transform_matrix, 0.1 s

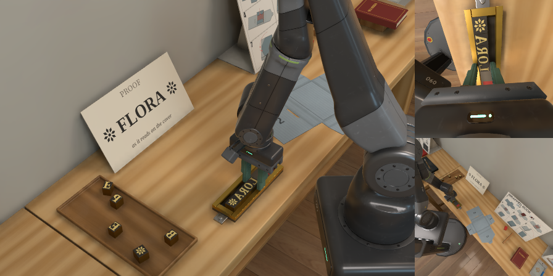R 308 -135 853, 0 -1 -100, 78 -62 1, 29. Camera 412 769 1830, 0 -73 -68, -100 1 -1
matrix: 0.620 0.784 0.002 0.308 0.784 -0.620 -0.006 -0.135 -0.004 0.005 -1.000 0.853; gripper: 0.029

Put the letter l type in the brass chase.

matrix: 0.621 0.784 0.002 0.308 0.784 -0.621 -0.001 -0.133 0.000 0.002 -1.000 0.853; gripper: 0.034
